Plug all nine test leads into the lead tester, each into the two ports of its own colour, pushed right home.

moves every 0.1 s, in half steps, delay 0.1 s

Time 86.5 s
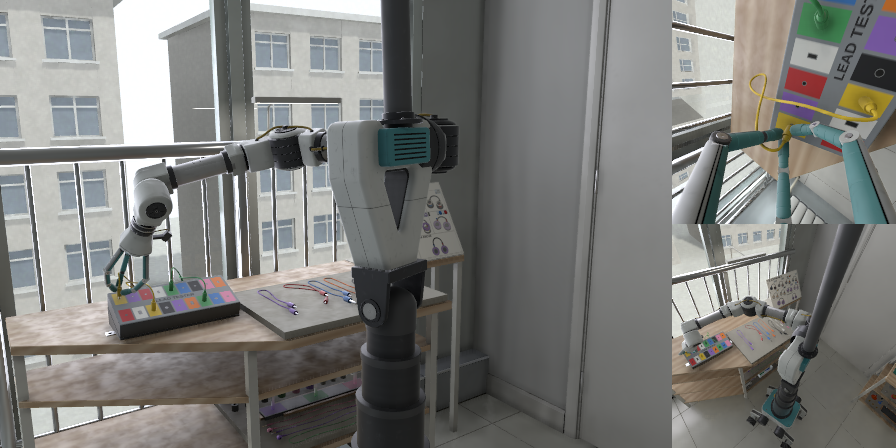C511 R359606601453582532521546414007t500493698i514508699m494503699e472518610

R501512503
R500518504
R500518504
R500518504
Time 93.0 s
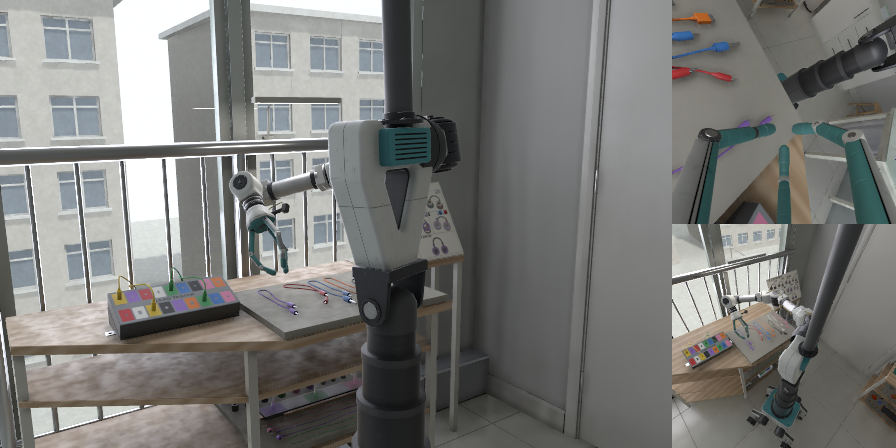C511 R463600621539569439447463424026t500480700i517510700m483510700e521533649

R507512497
hold
hold
hold
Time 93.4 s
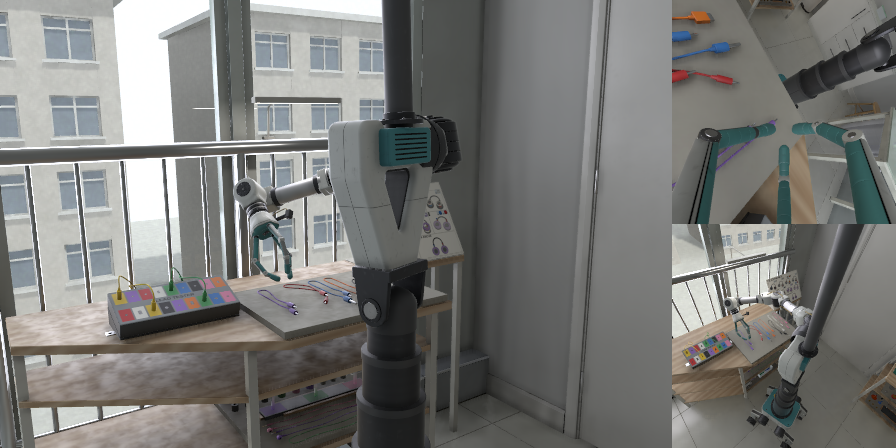C511 R465604621540568438446463424026t500480700i517510700m483510700e522535649

R503508492
R507522485
R513544475
R518560471502500501500
R517564473
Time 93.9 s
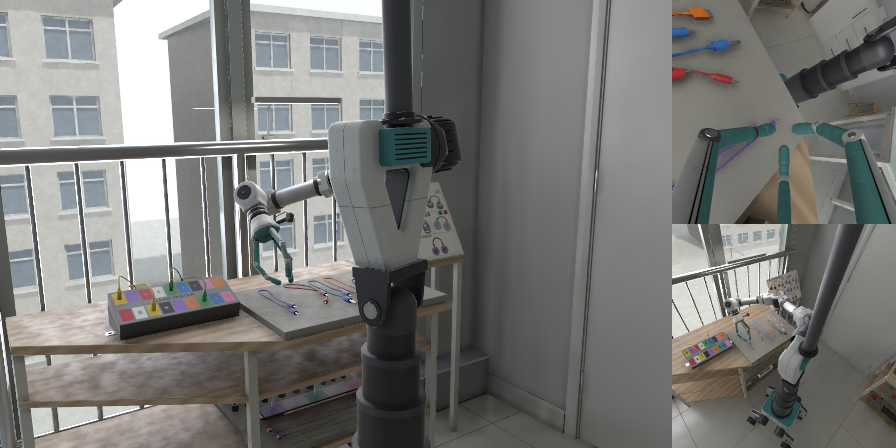C511 R466607620540568439446463424026t500480700i517510700m483510700e523536649

R514558478
R510542485
R505528489
hold
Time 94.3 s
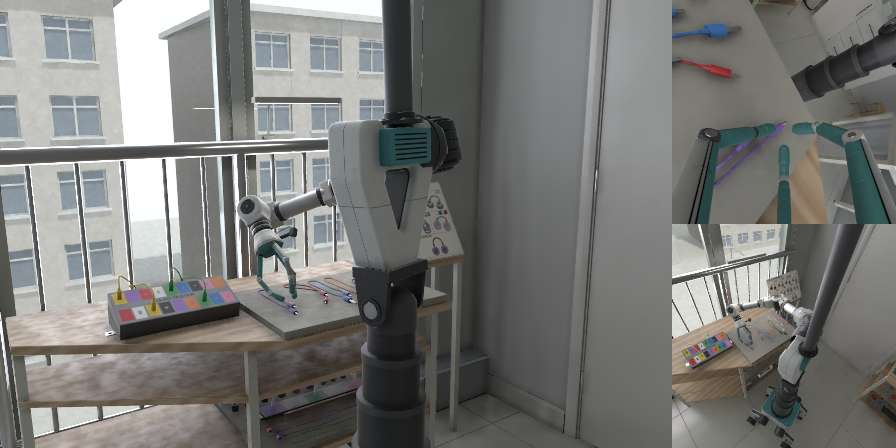C511 R468617616539569439446464424026t500480700i517510700m483510700e524541648

hold
hold
hold
R503500495500506500500
R508504491500512500500
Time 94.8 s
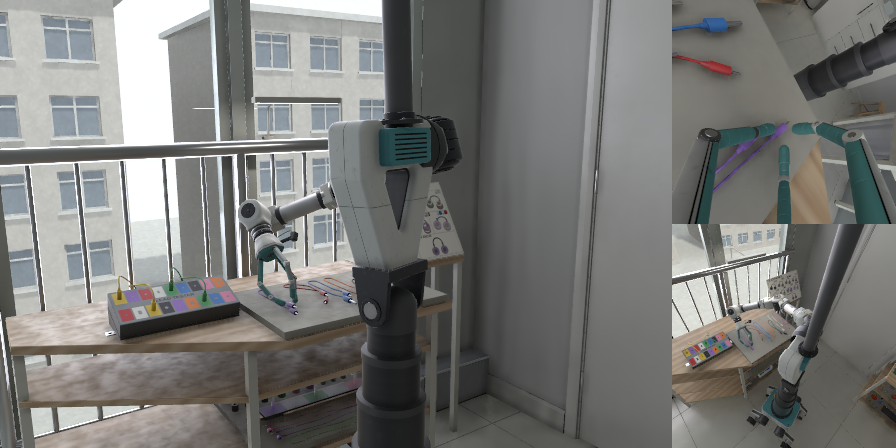C511 R468619616539569439446464424026t500480700i517510700m483510700e525542648

R513510487500520500500
R515514483500524500500
R512520484500520500500
R508522486
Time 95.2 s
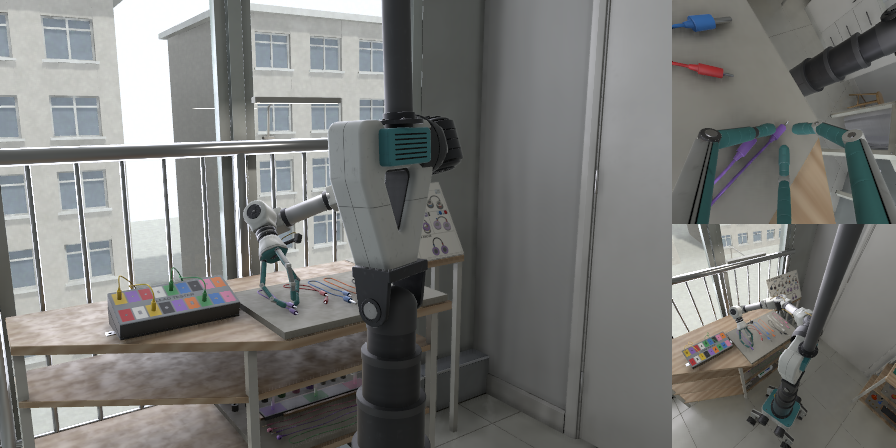C511 R470621614534569436439464429026t500480700i517510700m483510700e530543649

R504518490
R501516494
hold
hold
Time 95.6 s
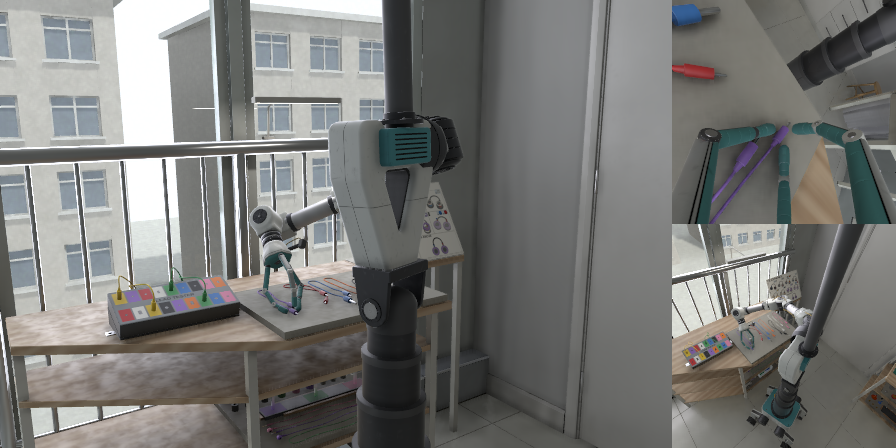C511 R470624612531569434436464433026t500481699i517510700m483510700e532545650

Rm500499500
R500502496t500502501i497499500m502498500
Rt500504501i495497500m504497500
Rt500504500m504497500
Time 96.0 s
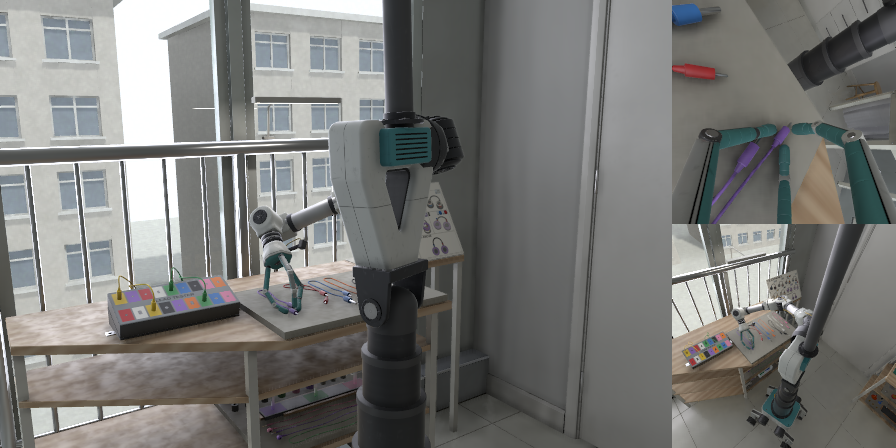C511 R471624613531569434436464433023t500482700i515509700m484510700e532545649

Rt500506500i496497500m505497500
Rt500505500i496498500m505497500
Rt500502499i496498499m503498499
Rt500503498i495497498m505496497
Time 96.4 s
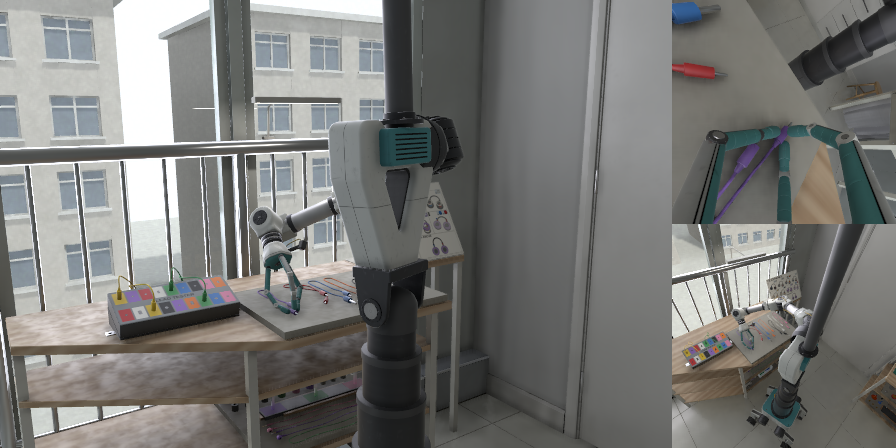C511 R470625612531569434436464432012t500488700i510506700m489507700e532545649

Rt500505498i495497498m507495497
Rm505495498
hold
hold
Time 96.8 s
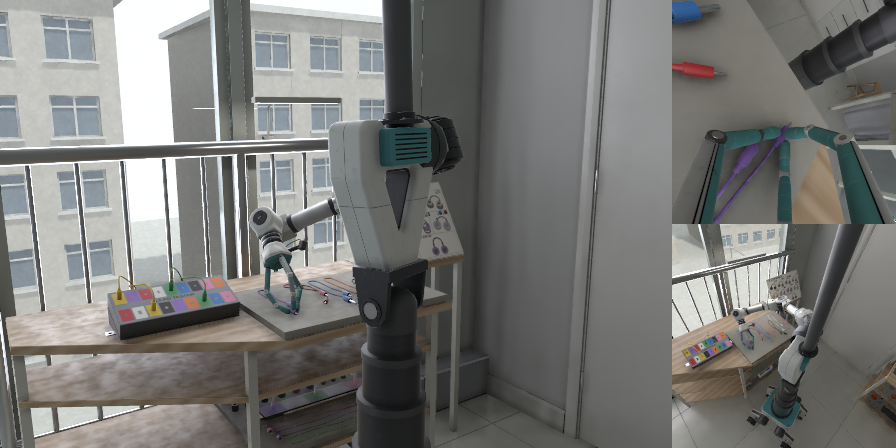C511 R470625612531569434436464432008t500488699i506504698m490507699e532545649

R498492496500496500500
R495488497500490500500
R490482494500478500500
R484480492500468500500
